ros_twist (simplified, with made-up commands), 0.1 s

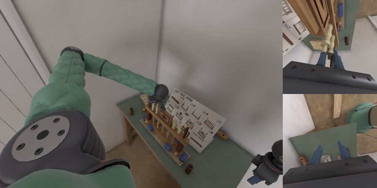R 600 -125 243, 0 0 -100, -99 12 0, 50. L 604 476 272, 28 45 -85, -85 53 1, 21. Base. Camera 120 67 838, 53 59 -61, 74 -67 0

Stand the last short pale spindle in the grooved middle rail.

right_twist: {linear: {x: 0.000, y: 0.000, z: 0.000}, angular: {x: 0.00, y: 0.00, z: 0.00}}
right_gripper: {position: 0.050}
left_twist: {linear: {x: 0.000, y: 0.000, z: 0.000}, angular: {x: 0.00, y: 0.00, z: 0.00}}
left_gripper: {position: 0.036}
cmd_vel: {linear: {x: 0.000, y: 0.000}, angular: {z: 0.00}}
